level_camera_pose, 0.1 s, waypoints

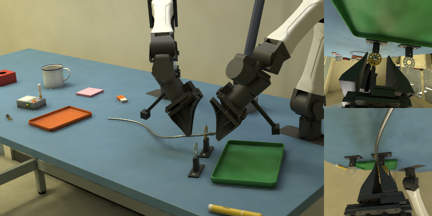R 37 577 1402, 52 78 -35, 38 15 91, 5. L 131 572 1366, -70 69 19, -31 -5 -95, 52. Camera 634, -2 34 94, 100 6 0
R509644600552578465538515591005 L533643591430569519469495405052

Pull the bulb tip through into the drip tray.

R513644599553577464540516590000 L533643591430569519469495405049
